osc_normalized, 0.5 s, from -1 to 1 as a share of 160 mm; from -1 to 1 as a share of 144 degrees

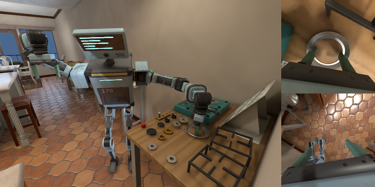R 374 -324 1196, 0 0 -100, 0 -100 0, 110. L 523 546 863, 0 0 -100, 83 -56 0, 71. Base. Camera 1129 181 1343, -94 5 -35, 6 100 -2

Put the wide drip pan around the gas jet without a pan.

[0.000, 0.000, 0.000, 0.000, 0.000, 0.000, -1.00, -0.109, 0.100, 0.340, 0.000, 0.000, 0.006, -0.35, 0.000, 0.000, 0.000]
